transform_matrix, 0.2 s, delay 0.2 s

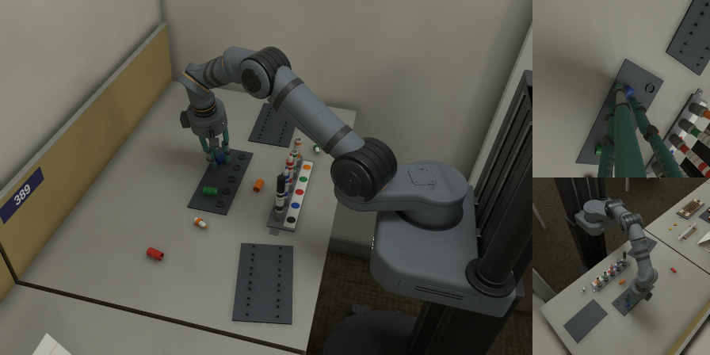R 617 -216 776, -8 -22 -97, -30 -92 23, 34. Base. Camera 223 851 1705, 17 -73 -66, -97 -26 3
matrix: 0.949 -0.305 -0.079 0.617 -0.315 -0.924 -0.216 -0.216 -0.008 0.230 -0.973 0.776; gripper: 0.034
base: 0.000 0.000 0.000

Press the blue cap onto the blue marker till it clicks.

matrix: 0.950 -0.312 -0.009 0.616 -0.312 -0.950 0.025 -0.218 -0.016 -0.021 -1.000 0.780
